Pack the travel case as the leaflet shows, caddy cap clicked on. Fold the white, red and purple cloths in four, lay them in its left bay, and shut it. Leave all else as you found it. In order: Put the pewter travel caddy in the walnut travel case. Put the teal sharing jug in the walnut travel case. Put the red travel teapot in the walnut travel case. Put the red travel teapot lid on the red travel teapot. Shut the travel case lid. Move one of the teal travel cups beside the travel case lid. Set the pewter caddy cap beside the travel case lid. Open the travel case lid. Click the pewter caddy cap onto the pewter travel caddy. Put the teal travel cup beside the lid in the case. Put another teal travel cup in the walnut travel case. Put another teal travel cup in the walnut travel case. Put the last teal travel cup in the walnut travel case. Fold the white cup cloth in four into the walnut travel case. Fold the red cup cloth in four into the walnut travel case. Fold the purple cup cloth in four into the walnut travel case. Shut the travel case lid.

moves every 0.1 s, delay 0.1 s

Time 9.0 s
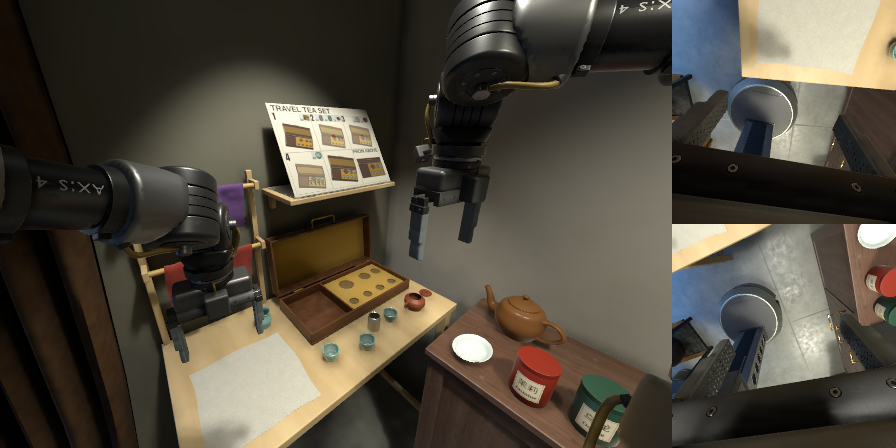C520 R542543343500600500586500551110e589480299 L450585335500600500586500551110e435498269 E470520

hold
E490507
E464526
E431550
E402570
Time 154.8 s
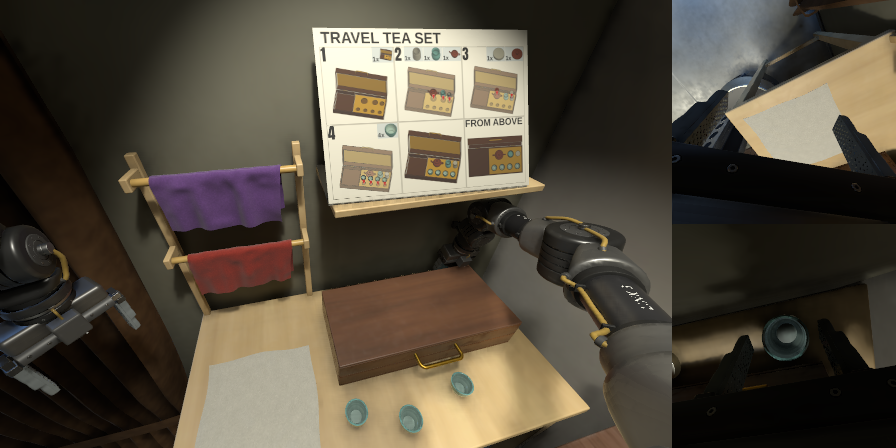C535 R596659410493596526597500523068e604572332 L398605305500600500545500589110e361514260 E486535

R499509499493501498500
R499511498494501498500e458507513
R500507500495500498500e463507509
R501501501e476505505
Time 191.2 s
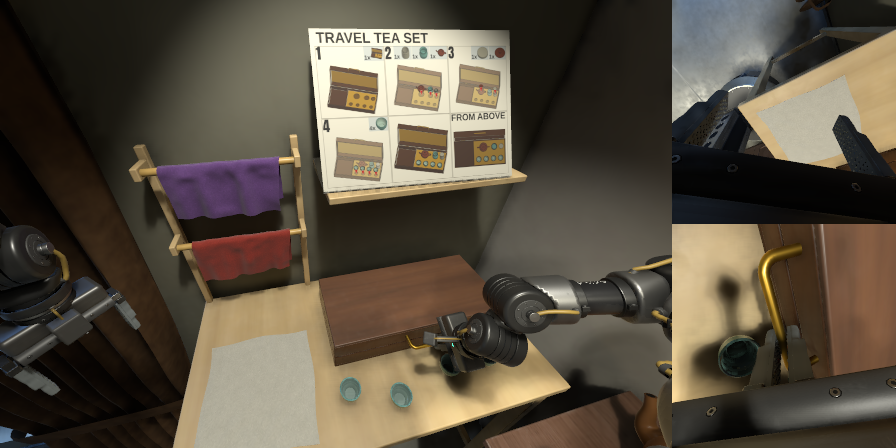C535 R564652337489588546479453586009e632571310 L398605304500600500545500589110e361514260 E486535

R500484499498501499500
R500483500498501500500
R500482501497501500500
R500481501497501500500e494481507
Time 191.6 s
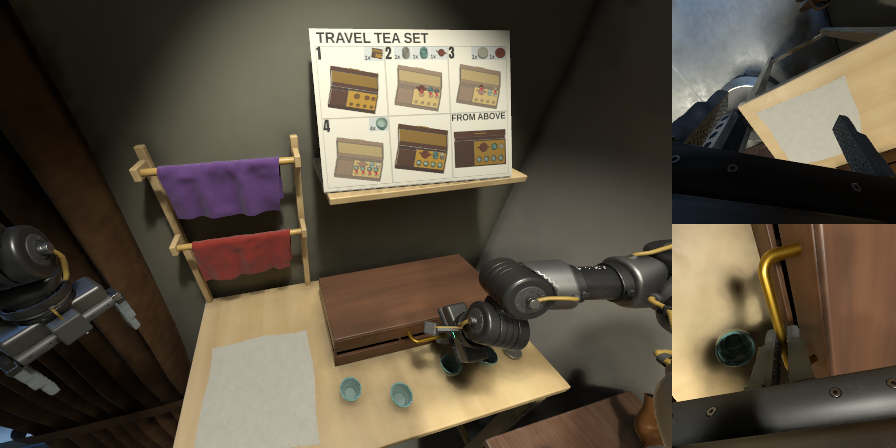C535 R564646338490590543479456587009e630567314 L398605304500600500545500589110e362514260 E486535

R499480502498500499500e495478509
R499481503e496477508
R499481504e496477506
R499480505e497478504
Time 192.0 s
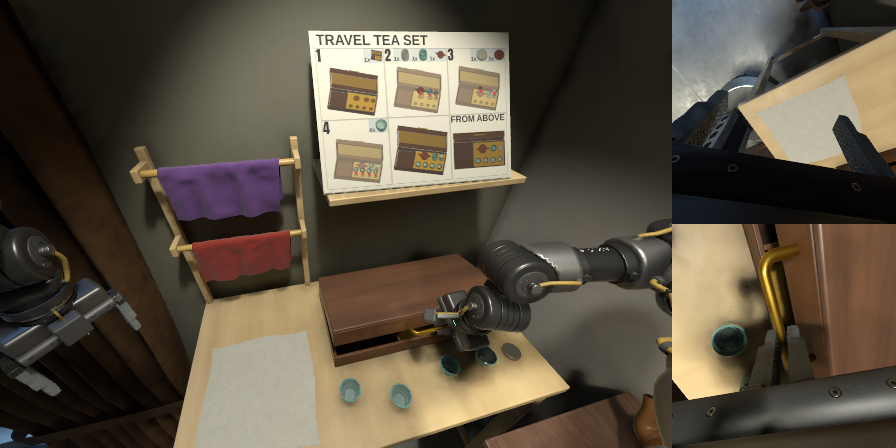C535 R563639340490591540478459588009e628559317 L398605304500600500545500589110e361514260 E486535

R499480506501501501500e499477502
R499481506e498479502
R499481507502501501500e497481502
R498481508e497482501
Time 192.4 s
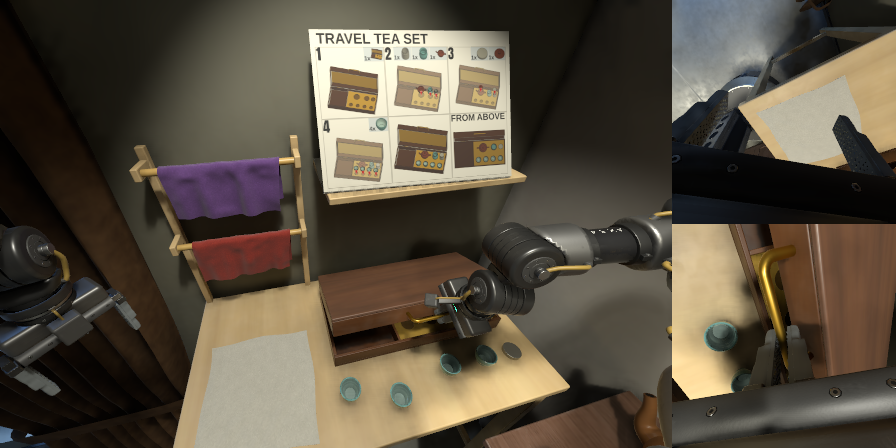C535 R562631343490591541479458588009e627551318 L398605305500600500545500589110e362514260 E486535

R498482508502501500500
R498483509503501501500
R498483510504500501500
R498483511505500501500e500488498
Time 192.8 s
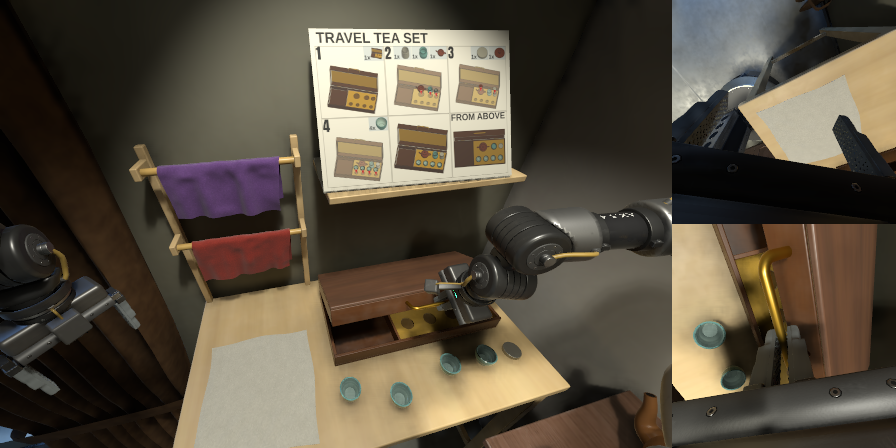C535 R562624347489589544479455587009e626545318 L398605305500600500545500589110e362514260 E486535

R498483511506501501500e499486499
R497483512507501502500e500489498
R497485512506501502500e501494498
R497484513506501502500e501495498
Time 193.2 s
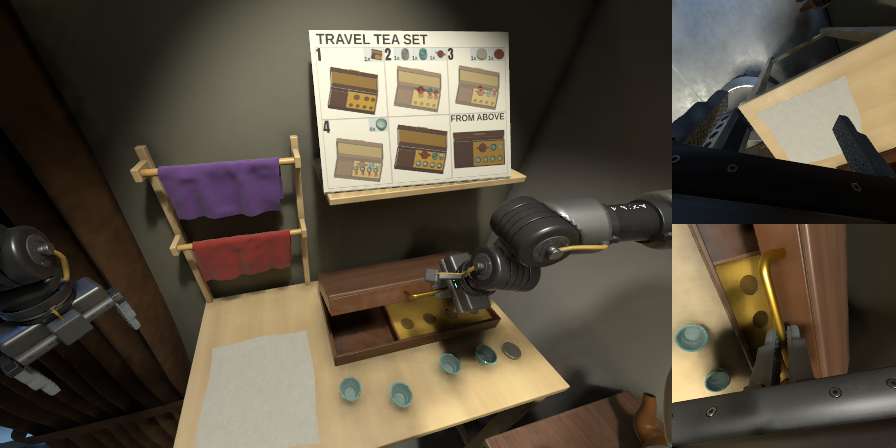C535 R561618351488585550480448583009e627541317 L398605305500600500545500589110e361514260 E486535

R497485514506501501500e499496500
R497486515507501501500e499496500
R497486515506500501500
R497488514506500502500
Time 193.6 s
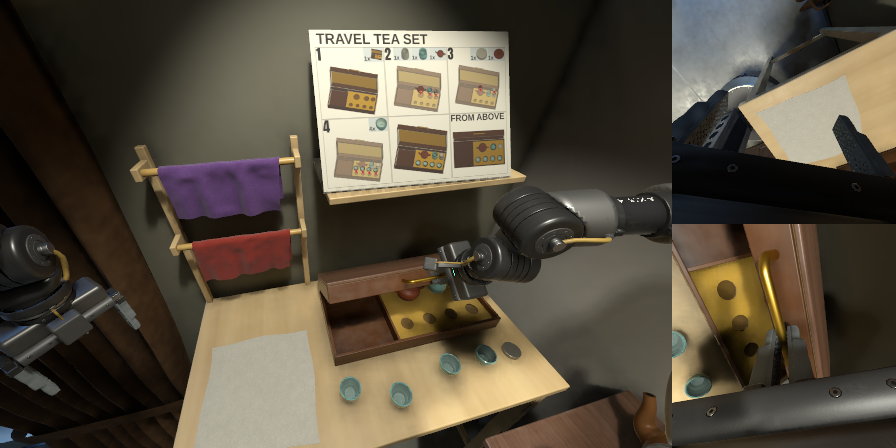C535 R559612357486581558481441578009e627539317 L398605305500600500545500589110e362514260 E486535

R498492509
hold
hold
hold
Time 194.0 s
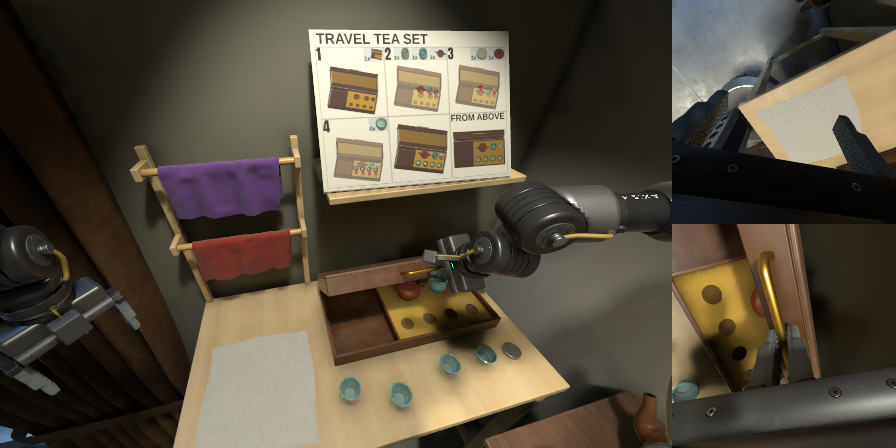C535 R559609360485578561482438576009e627538316 L398605305500600500545500589110e361514260 E486535

R499495507503501501500
R497491513506501501500
R496488516509500502500
R496489516509500502500
R496489517510500503500
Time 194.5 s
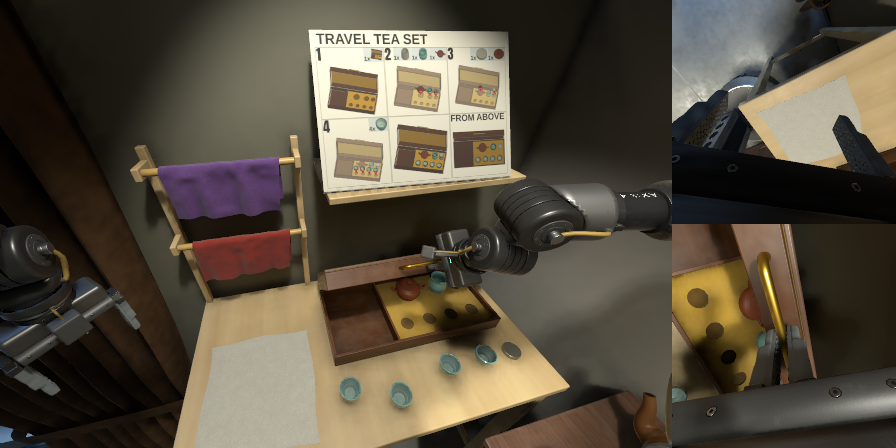C535 R558606364484574566483432572009e627539316 L398605305500600500545500589110e361514260 E486535

R496489518510500502500
R496490517510500502500
R497490517509500502500
R496490518509500503500
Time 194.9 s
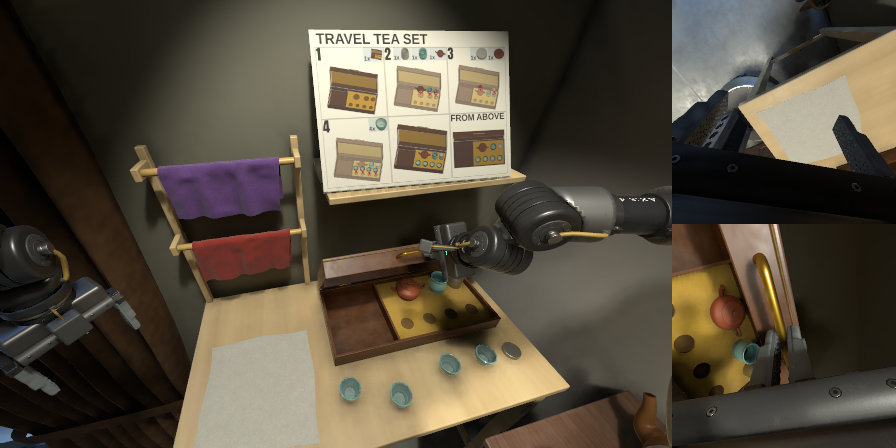C535 R556602370482564575485423562009e628541316 L398605305500600500545500589110e361514260 E486535

R496491518509500502500
R496492517510500502500
R496492517510500502500
R496493517509500502500
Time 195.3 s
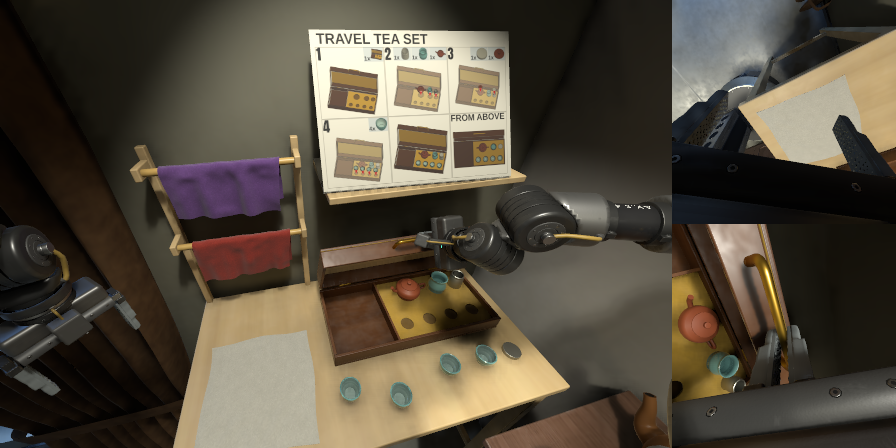C535 R554598378480553582488415552009e630546314 L398605305500600500545500589110e361514260 E486535

R496493518508500502500
R496494518508500502500e504511497
R496494518508500502500
R496495518508500501500
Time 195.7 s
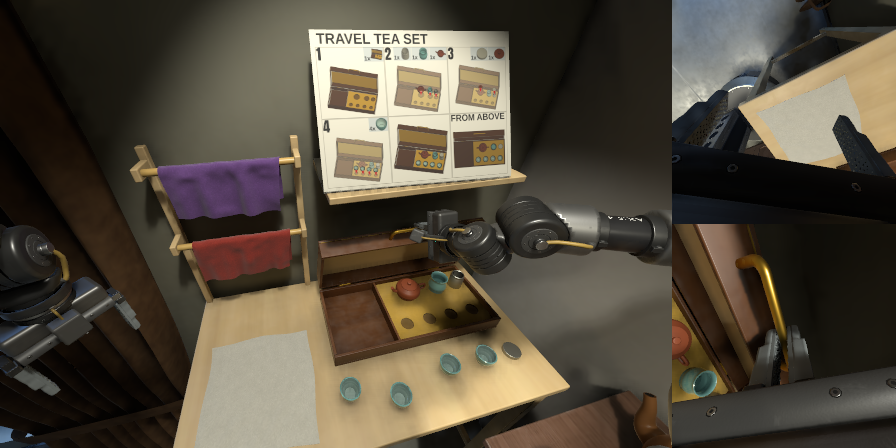C535 R553595385479543588491410542009e632551313 L398605305500600500545500589110e361514260 E486535

R496496518508500501500
R495496518507500501500
R496497518507499501500
R496497519507499501500
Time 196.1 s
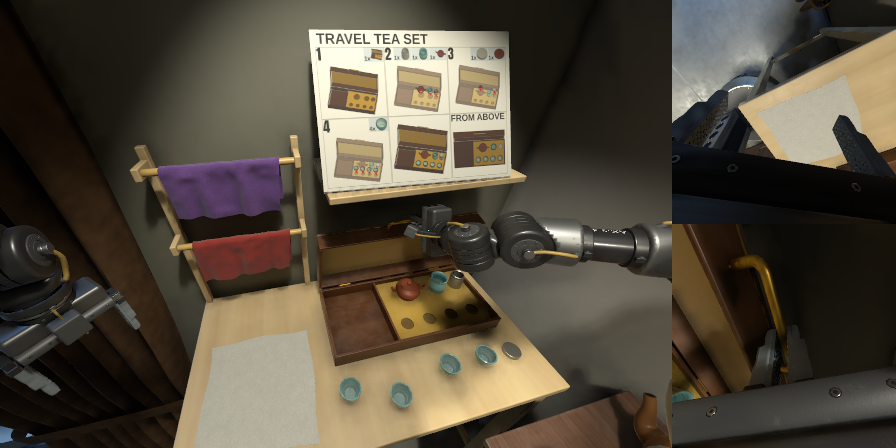C535 R551593392479533592493405532009e632556313 L398605305500600500545500589110e361514260 E486535

R496498518506500501500
R496499518505500501500
R496499518504500501500
R496500518503500500500
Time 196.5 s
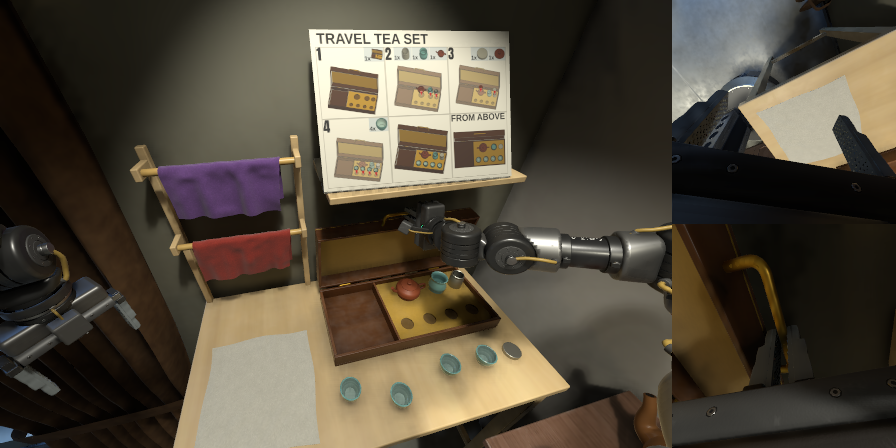C535 R549593400478524594495403524009e629560316 L398605305500600500545500589110e362514260 E486535

R496501518503500500500e490500509
R496501518504499500500
R496502517504499500500
R496502515503500500500
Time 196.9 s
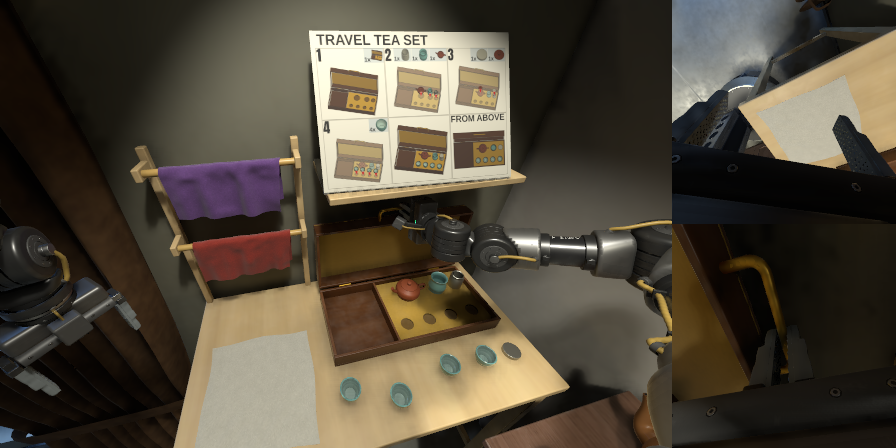C535 R547593408477520595496402519009e625562319 L398606305500600500545500589110e362514260 E486535

R497502513502500500500
hold
R500500502
hold
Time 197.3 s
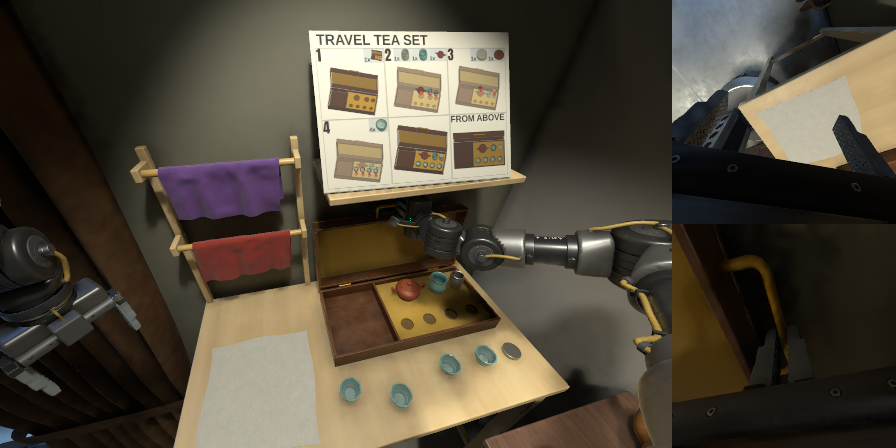C535 R546594413477517596497401516009e622564322 L398606305500600500545500589110e362514260 E486535

hold
R500500499501500500519
hold
hold
R500499500
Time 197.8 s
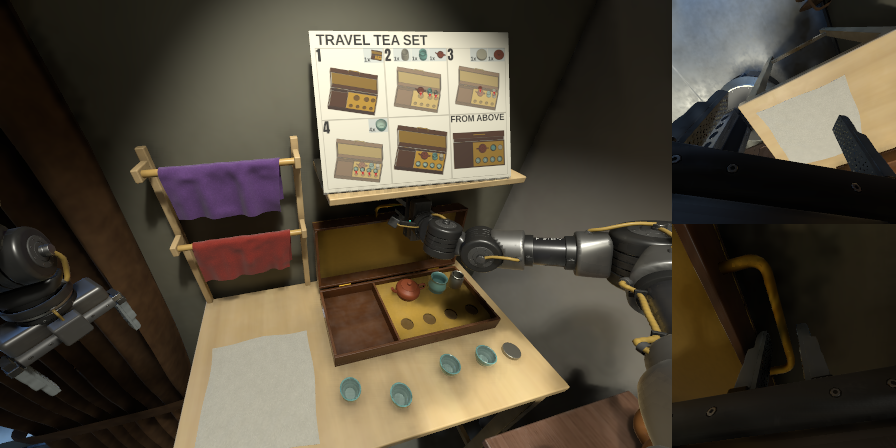C535 R546594413477516596497401516028e622564322 L398606305500600500545500589110e361514260 E486535

hold
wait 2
R502499493
R503498486
R504497482
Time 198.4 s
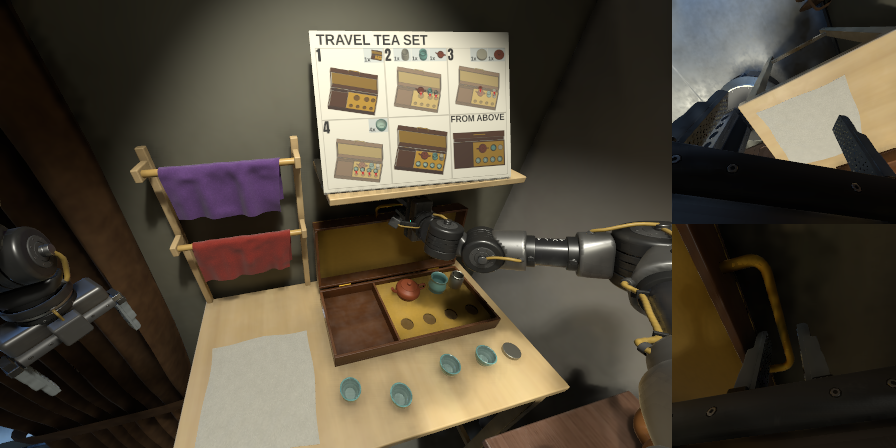C535 R546594411477516596497401516028e623564321 L398606305500600500545500589110e362514260 E486535

R504496482
R504497482
R503497484
R502499489
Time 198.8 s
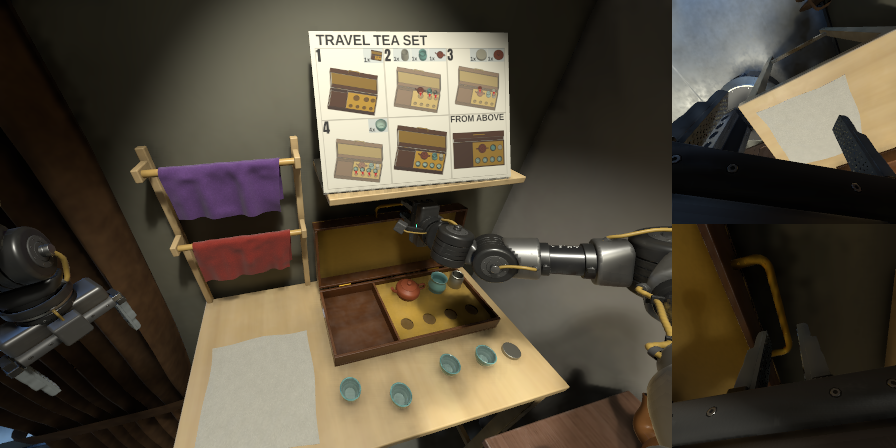C535 R548593404477516596497401516028e626564318 L398606305500600500545500589110e361514260 E486535

R501499496
hold
hold
hold
R507506490494501502534
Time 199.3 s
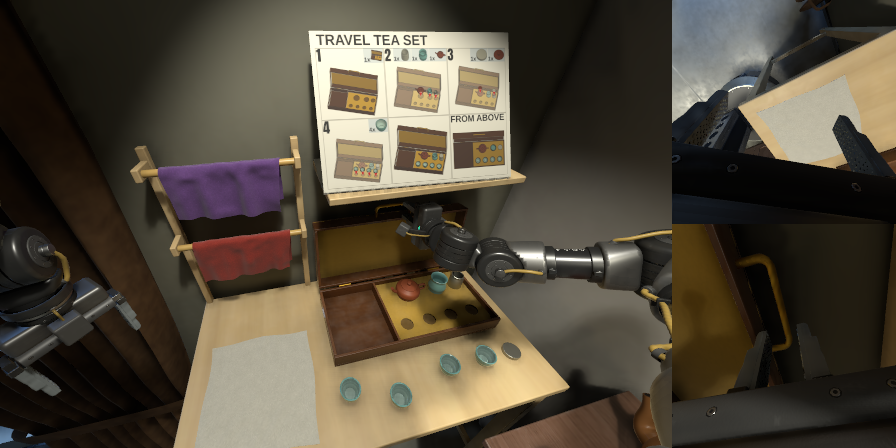C535 R548592402477516596497401516028e628565317 L398606305500600500545500589110e361514260 E486535

R514512481489502504500
R518515475487503506500
R517516475487503506500e516487484
R516516476487503506500e514486486
